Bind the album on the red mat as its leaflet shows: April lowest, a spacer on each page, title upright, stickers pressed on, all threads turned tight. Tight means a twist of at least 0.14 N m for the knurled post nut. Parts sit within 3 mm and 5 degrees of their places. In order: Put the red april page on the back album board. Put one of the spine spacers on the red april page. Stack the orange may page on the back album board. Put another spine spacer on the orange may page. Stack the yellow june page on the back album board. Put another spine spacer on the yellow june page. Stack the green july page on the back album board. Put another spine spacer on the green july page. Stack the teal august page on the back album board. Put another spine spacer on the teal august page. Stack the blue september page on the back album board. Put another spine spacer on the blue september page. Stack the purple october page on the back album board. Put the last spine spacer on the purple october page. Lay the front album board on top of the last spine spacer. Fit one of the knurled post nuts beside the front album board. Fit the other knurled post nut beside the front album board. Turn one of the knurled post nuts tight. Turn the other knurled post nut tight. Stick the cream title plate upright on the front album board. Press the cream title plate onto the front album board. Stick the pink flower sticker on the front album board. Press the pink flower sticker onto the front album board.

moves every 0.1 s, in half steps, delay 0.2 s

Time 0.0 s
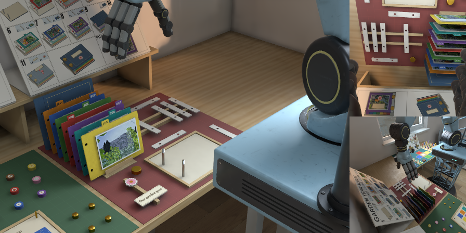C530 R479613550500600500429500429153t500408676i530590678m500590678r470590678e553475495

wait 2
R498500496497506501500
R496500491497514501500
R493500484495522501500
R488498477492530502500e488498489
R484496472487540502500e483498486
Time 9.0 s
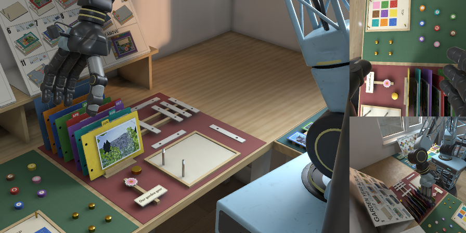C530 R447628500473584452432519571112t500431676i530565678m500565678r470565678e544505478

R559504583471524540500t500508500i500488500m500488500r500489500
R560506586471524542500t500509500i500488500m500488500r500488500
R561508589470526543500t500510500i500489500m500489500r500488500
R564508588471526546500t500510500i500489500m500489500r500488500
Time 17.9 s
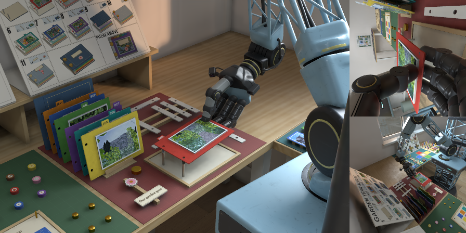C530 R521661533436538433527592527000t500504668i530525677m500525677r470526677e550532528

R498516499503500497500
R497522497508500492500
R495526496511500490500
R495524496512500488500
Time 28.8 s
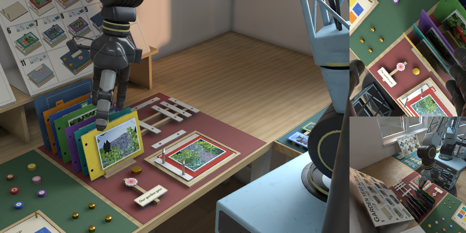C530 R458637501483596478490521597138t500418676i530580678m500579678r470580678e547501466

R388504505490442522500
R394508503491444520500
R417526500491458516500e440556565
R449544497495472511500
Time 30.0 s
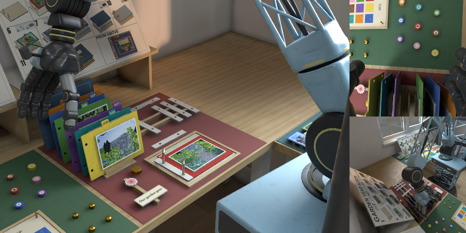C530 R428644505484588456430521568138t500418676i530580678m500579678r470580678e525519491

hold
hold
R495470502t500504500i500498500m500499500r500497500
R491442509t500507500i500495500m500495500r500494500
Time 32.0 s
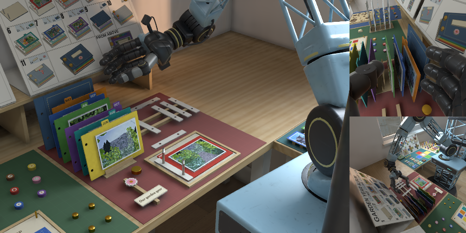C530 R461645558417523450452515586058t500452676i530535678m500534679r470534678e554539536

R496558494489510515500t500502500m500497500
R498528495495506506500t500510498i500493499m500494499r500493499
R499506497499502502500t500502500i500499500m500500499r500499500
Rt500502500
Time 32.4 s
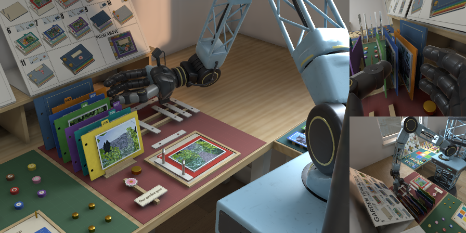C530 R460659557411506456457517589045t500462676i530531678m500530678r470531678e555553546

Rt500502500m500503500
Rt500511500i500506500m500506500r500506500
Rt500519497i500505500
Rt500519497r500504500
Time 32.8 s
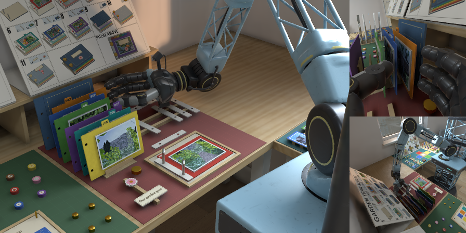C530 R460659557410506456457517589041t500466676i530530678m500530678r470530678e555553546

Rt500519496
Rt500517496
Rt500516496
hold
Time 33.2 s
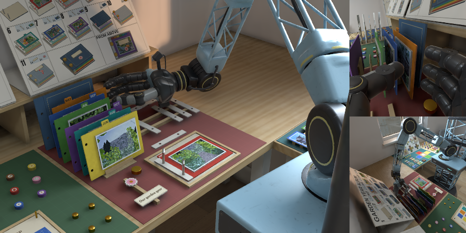C530 R460659557410506456457517589025t500487673i530534678m500535678r470534678e555553546

Rt500506498
hold
hold
R485500485
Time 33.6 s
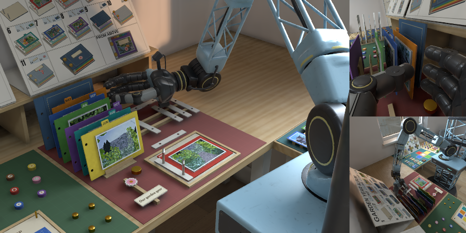C530 R460659557410506456457517589013t500499669i530534678m500535678r470534678e555553546

R473500473
R465500469
R473502477502500501500
R484502486
hold
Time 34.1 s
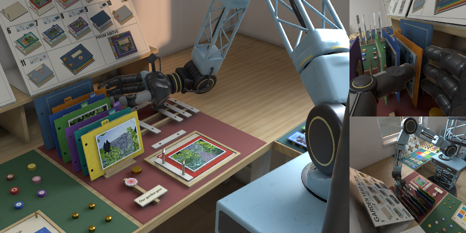C530 R455659552410506456457517589013t500499669i530534678m500535678r470534678e552553545

hold
Rt500508495i500491501m500492501r500492501
Ri500486497m500488499r500486497
Ri500486496m500486496r500486496
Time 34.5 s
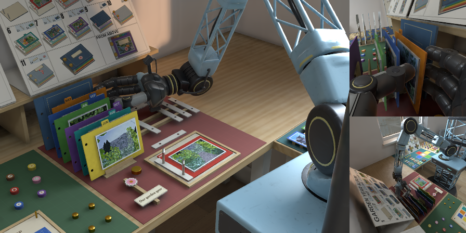C530 R453660551410506456457517589010t500500669i530533678m500534678r470533678e552553545

Rt500504497i500486496m500486496r500486496
Ri500486495m500486495r500486495
Rt500506497i500486495m500486495
Rt500508497m500486495r500487495
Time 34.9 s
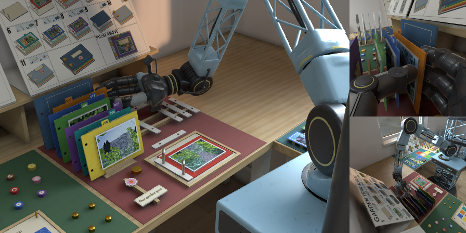C530 R453660551410506456457517589000t500503666i530523677m500524676r470524677e552553545

Rt500511496
Rt500512497
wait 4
R510478511
R525462527
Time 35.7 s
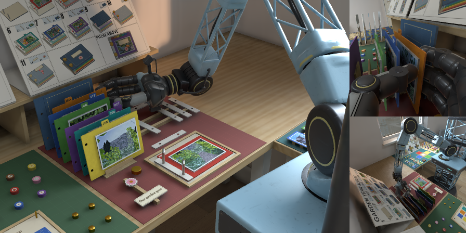C530 R453660551410506456457517589000t500504668i530524677m500525677r470525677e552553545

R552466551e527482494
R570486568e533502510
R582498582e533514519
R586498582e521518518
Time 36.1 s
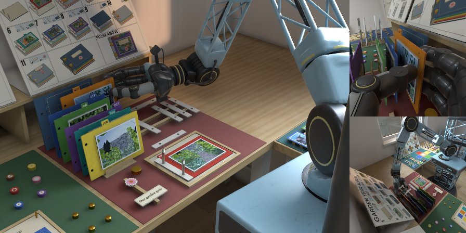C530 R462654560410506456458517589000t500504668i530524677m500525677r470525677e557549544

R587500576496498498500e510516513
R588500563491500491500e504510506
R587502526478500479500e503488493
R584504483467502466500e503466477
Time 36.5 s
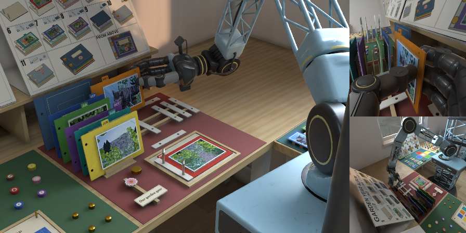C530 R480654575411507456458520588000t500504668i530524677m500525677r470525677e560552547

R579506454460502458500
R577508445459500455500
R574510441458500453500
R573508438458500453500
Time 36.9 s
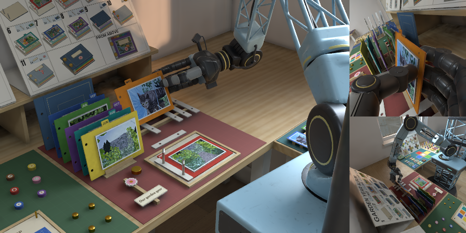C530 R495656571413517454467547582000t500504668i530524677m500525677r470525677e561546543

R573508438458500453500e485468469
R572510440457498455500
R571510439458498453500
R572510442458500453500
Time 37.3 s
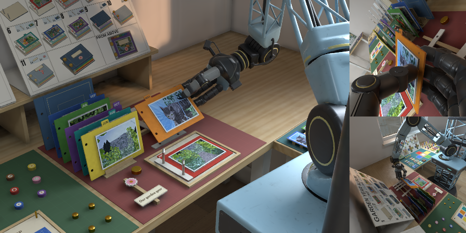C530 R512658557421531447491579560000t500504668i530524677m500525677r470525677e559537536

R571510444457500455500
R565510448460500458500
R549506458471498467500
R530504472481498478500
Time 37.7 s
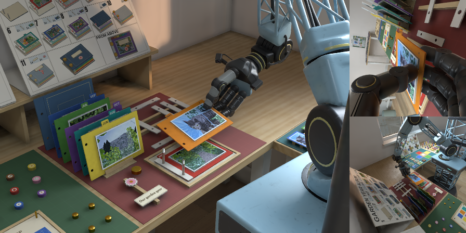C530 R527661546431537438519592535000t500504668i530524677m500525677r470525677e558535533

R515502487
Re488504501
R499500497498498499500
hold
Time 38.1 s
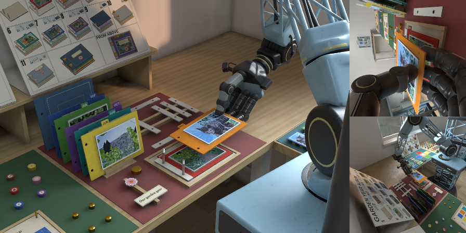C530 R531661543435538434527592527000t500504668i530524677m500525677r470525677e556535533

R500500500
R494498493
R479498478
R467498466
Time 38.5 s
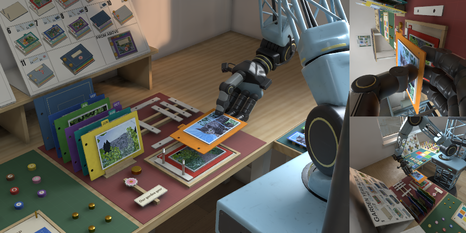C530 R530661542436538434528592526000t500504668i530524677m500525677r470525677e555535533

R462496461
R465498465
R472502470
R482504481
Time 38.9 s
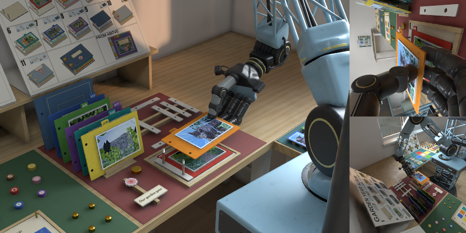C530 R524661535436538434528592526000t500504668i530524677m500525677r470525677e552532529

R492502492
hold
hold
hold
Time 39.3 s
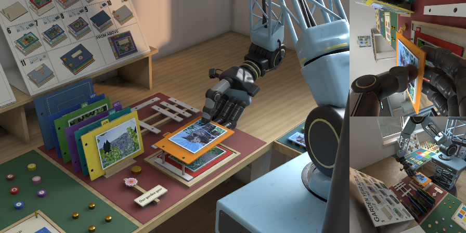C530 R521661532436538434528592526000t500504668i530524677m500525677r470525677e551532528

hold
R501500503
R501506503
R500512500
R501514498503500499500
R499514497503500497500
R497516497507500494500
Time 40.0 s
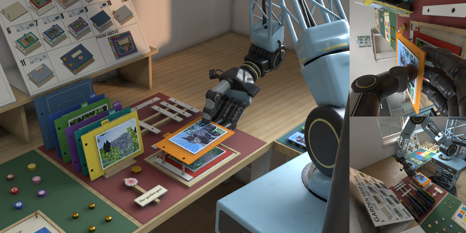C530 R521663533436538434528592527000t500504668i530524677m500525677r470525677e551533529

R496522498509500489500
R497520497511500490500
R498516499509500491500
R498508499
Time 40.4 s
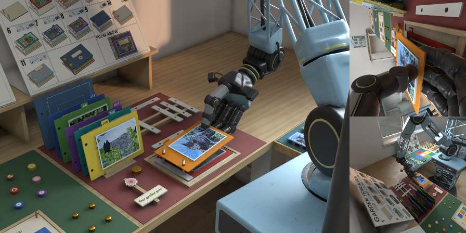C530 R521667532438545436532589531000t500504668i530524677m500525677r470525677e549532527

R498502499503500497500
R500500500
hold
hold
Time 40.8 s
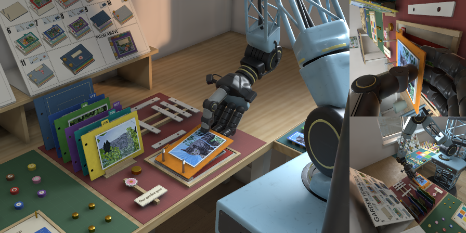C530 R521668532439549437535587534000t500504668i530524677m500525677r470525677e548531526

R507500505t500505498i500493498m500492498r500493498
R512500512t500500499i500499500m500499500r500500501
R523500523t500499500i500501500m500501500r500501500
R529492533
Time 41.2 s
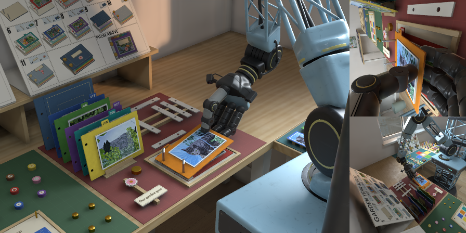C530 R521668532439549437535587535000t500504669i530525677m500525678r470526677e548531526

R517468536507500494500
R492446532515498485500t500499500
R454456525529496474500t500493503e496428411
R424486523538496464500t500485505i500499500e504430408
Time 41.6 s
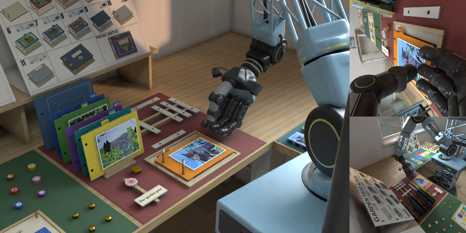C530 R524663539442554440538584538000t500502669i530526677m500526677r470526677e550527522

R407506522544496460500t500481506m500499501r500499501e506440413
R404508523546498459500t500484505i500498501m500498501r500498501e500450421
R403508521547498458500t500489503i500498501e490462430
R405510521547498458500t500493502i500497501m500497500r500497500e474476440
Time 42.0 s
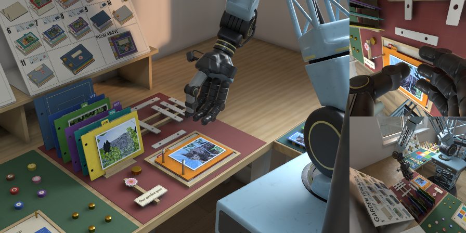C530 R508663544461582457556558560016t500486674i530525678m500525678r470526678e551515506

R409510519544496460500i500497500m500497500r500497500e458488451
R414508517542496464500i500497500m500497500r500497500e446498459
R424514514538498469500i500497500m500497500r500497500e438506468
R436524511532498473500i500497500m500497500r500497500e434516477
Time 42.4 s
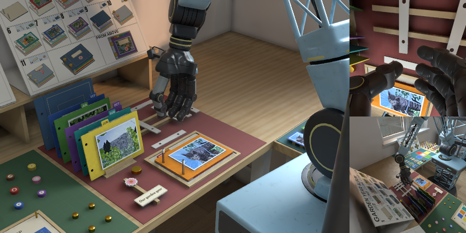C530 R491666549487598483565521573019t500480676i530522678m500522678r470522678e543513496

R457524507522498481500m500497500r500497500e447516485
R481514504
R497502501505500498500
hold
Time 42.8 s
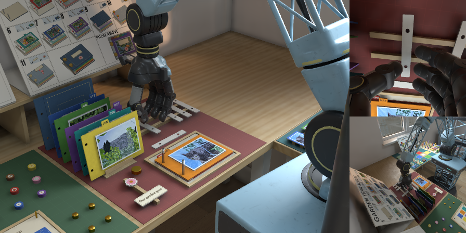C530 R482669551501600498565501576016t500480676i530519678m500519678r470519678e533515493

hold
R501518498
R501532498
R501534498
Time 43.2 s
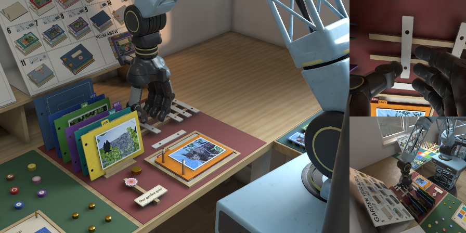C530 R482670551501600499566500576016t500480676i530519678m500518678r470519678e533515493

R500520500
R500508500
hold
hold
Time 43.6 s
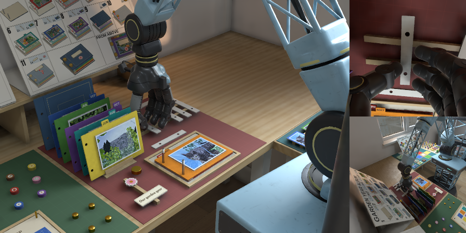C530 R482675551500600499566500576016t500480676i530519678m500518678r470519678e531517495

Rt500503500i500496500m500496500r500497500
Rt500505500i500495500m500495500r500495500
Ri500495500m500494500
Rt500505500i500494500m500494500r500495500
Rt500505500i500495500m500494500r500495500
Rt500505500i500494500m500494500r500495500
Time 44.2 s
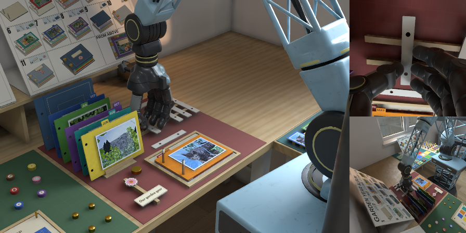C530 R482675551500600499565500576009t500482676i530515678m500514678r470515678e531517495

Rt500505500i500495500r500495500
Rt500505500r500496500
Rt500503499i500498499m500497499r500499499
Rt500507497i500496498m500495498r500497499
